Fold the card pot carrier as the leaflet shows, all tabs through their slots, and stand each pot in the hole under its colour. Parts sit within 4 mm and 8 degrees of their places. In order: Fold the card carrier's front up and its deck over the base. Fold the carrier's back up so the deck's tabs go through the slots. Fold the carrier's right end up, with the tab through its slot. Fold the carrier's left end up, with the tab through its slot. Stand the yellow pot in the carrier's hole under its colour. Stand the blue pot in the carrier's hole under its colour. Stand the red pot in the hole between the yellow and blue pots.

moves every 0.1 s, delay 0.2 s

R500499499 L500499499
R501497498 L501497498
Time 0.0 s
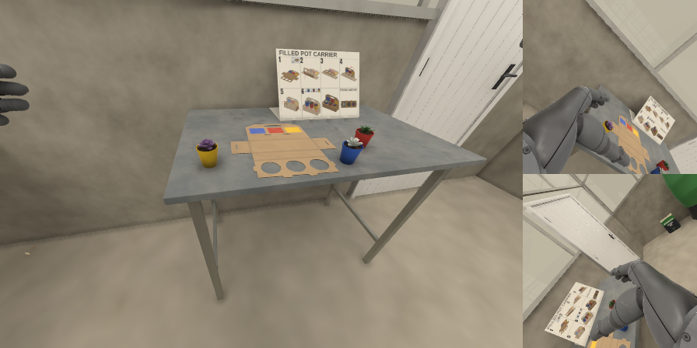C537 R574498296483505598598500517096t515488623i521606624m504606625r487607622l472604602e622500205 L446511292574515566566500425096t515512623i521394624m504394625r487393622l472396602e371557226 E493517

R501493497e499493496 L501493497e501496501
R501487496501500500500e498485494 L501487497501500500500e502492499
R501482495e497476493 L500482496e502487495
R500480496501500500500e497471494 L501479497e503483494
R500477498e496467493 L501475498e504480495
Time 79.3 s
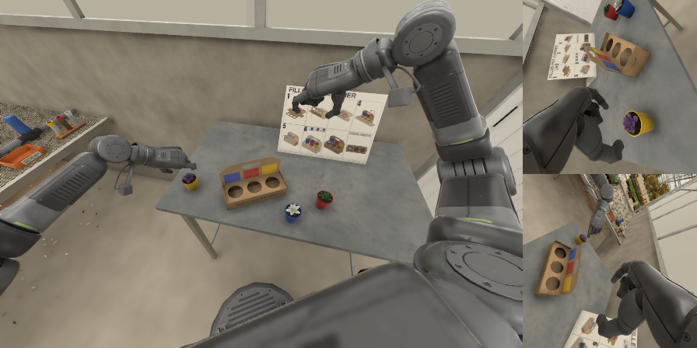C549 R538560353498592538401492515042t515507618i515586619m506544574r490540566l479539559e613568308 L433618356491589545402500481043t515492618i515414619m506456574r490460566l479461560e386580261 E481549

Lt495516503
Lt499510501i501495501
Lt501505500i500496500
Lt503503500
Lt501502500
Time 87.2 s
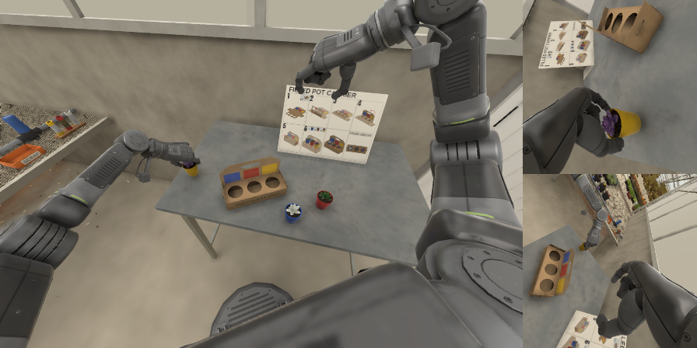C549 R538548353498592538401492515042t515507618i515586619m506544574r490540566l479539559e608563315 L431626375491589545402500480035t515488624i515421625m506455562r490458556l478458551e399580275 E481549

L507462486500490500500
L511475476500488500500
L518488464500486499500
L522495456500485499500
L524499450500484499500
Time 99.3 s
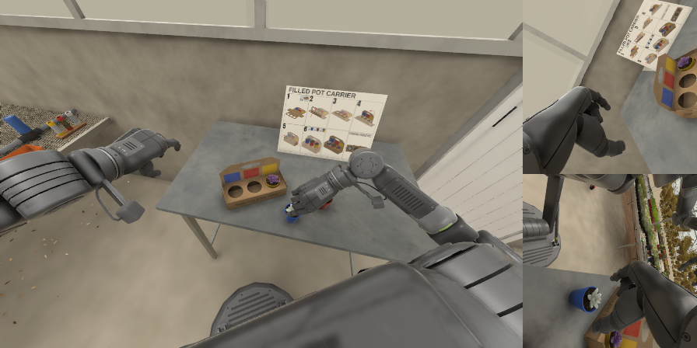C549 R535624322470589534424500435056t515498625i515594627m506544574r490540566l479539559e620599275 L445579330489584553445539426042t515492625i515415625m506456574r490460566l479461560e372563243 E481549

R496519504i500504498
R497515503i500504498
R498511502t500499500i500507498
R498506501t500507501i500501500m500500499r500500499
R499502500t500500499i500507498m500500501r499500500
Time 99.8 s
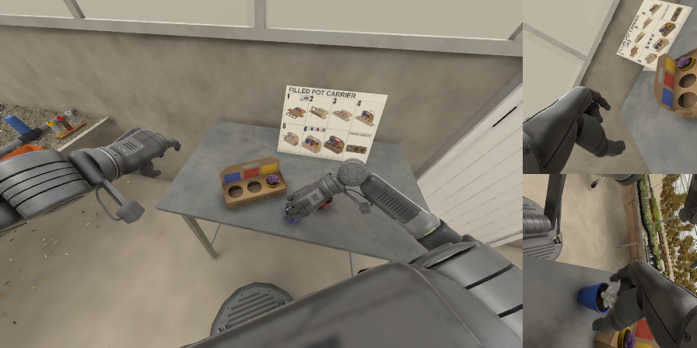C549 R533633324470589534424500435054t515499625i515593627m506544574r490540566l479539559e617602274 L445579330489584553445539426042t515492625i515415625m506456574r490460566l479461560e372563243 E481549

Rt500499499i500503498m500500501
Ri500503498
hold
Rm500500499r501500500
hold
Rt500505501
Rt500516501i500492501m500500498r500500498l500500498
Rt500499500i500504498m500500501r499500500l500500501
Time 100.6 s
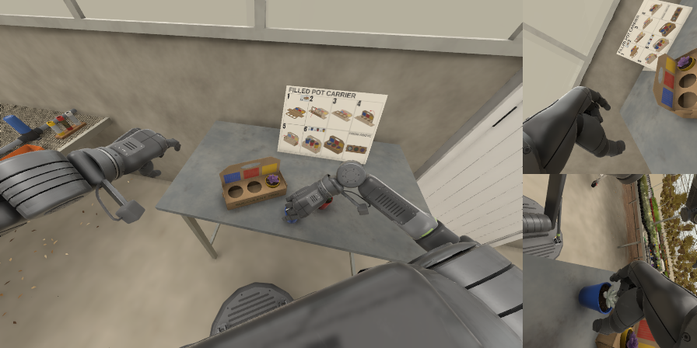C549 R533634324470589534424500435054t515500624i515593627m506544574r490540566l479539559e617603274 L445579330489584553445539426042t515492625i515415625m506456574r490460566l479461560e372563243 E481549

Rm500500501r500500501l500500501
Rt500496499i500506497r500500501
Rt500507500i500500498
Rt500512500i500497498
Rt500512500i500493499
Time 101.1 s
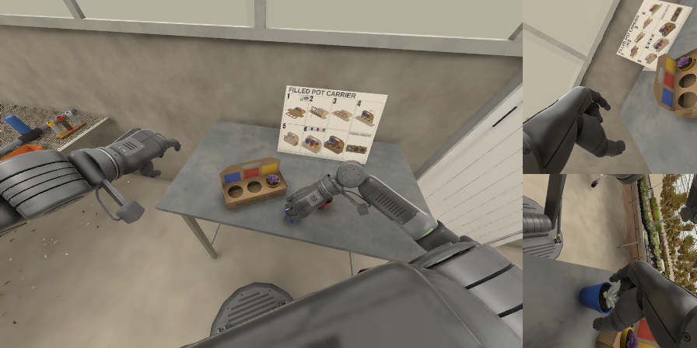C549 R533634324470589534424500435050t515503624i515592627m506544574r490540566l478539560e617603274 L445579330489584553445539426042t515492625i515415625m506456574r490460566l479461560e372563243 E481549

Rt500510500i500489500
Rt500509500i500488500
Rt500498500i500499500
Rt500503499i500496500m500500499r500500499l501500499
Rt501509499i501491500m500500497r500500497l501500497
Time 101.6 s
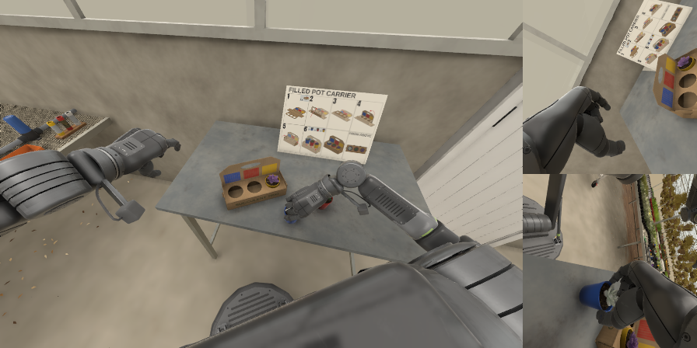C549 R533634324470589534424500435035t515514625i515584626m506544574r490540566l478539560e617603274 L445579330489584553445539426042t515492625i515415625m506456574r490460566l479461560e372563243 E481549

Rt501513498i501488499
Rm500500497r500500497l501500497
Rt500514498i500487499m500500497r500500497
Rt500513498m500500497r500500497l500500498
Rm500500497r500500497l500500498
Ri501486499m500500497r500500497l500500498
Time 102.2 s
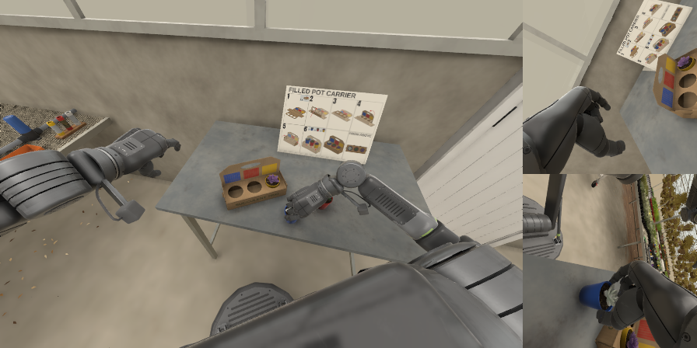C549 R533634324470589534424500435032t515516624i515583625m506544569r490540561l479539555e617603274 L445579330489584553445539426042t515492625i515415625m506456574r490460566l479461560e372563243 E481549

hold
R500499500m500500497r500501498l500501498
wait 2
Rm500501498r499501499l500501499
R500496500
R500488500
R497481500501501500500r500501499l500501499
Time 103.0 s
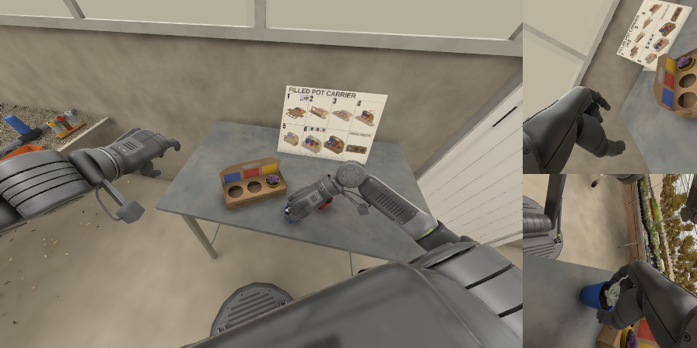C549 R533634324470589534424500435033t515516624i515583625m506545563r490541557l478541551e617603274 L445579330489584553445539426042t515492625i515415625m506456574r490460566l479461560e372563243 E481549

R492476502501505500500
R486477503500510500500
R479483505500515500500
R473489506500519500500
R471492507500520500500e477519512
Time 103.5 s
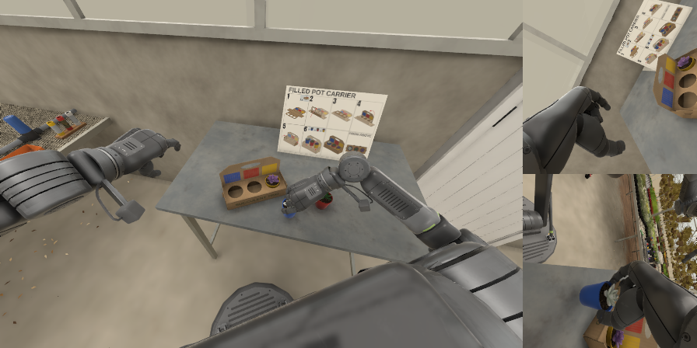C549 R528624326475589538416500445033t515516624i515583625m506545563r490542556l478542551e615603279 L445579330489584553445539426042t515492625i515415625m506456574r490460566l479461560e372563243 E481549

R471492507500520501500e473522512
R471492507500520501500
R472491507500520500500
R472491507500520500500
R472491507500520500500
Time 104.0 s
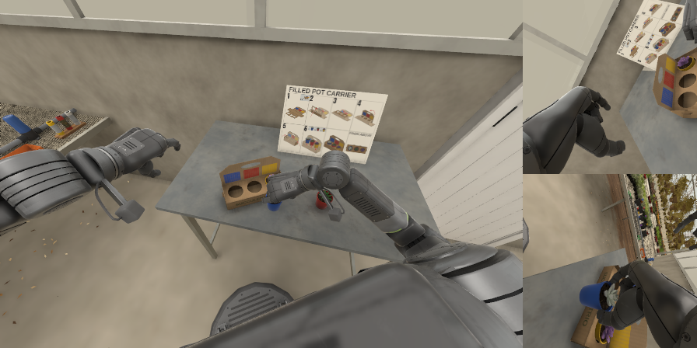C549 R513620330491589544402500479033t515516624i515583625m506545563r490542556l478542551e601612286 L445578330489584553445539426042t515492625i515415625m506456574r490460566l479461560e372563243 E481549

R472492507500520500500
R471492507500521500500t499513499i502486499r500501500e451515513
R472492508501520500500e450512511
R472491508501520500500
R472491508500520500500
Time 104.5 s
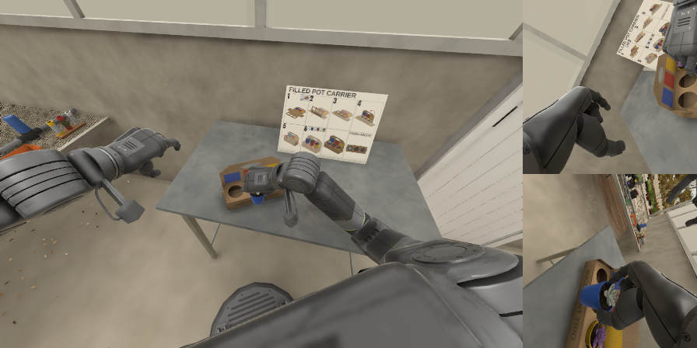C549 R499617334507589544401500515033t514516625i516583626m506545563r490543556l478542551e577620294 L445579330489584553445539426042t515492625i515415625m506456574r490460566l479461560e373563243 E481549

R472491507500520501500
R473492508501520500500e458494514
R474495510501518500500e469487521
R478503516501514500500e484483523
R483509519500510500500t501513498e492489515
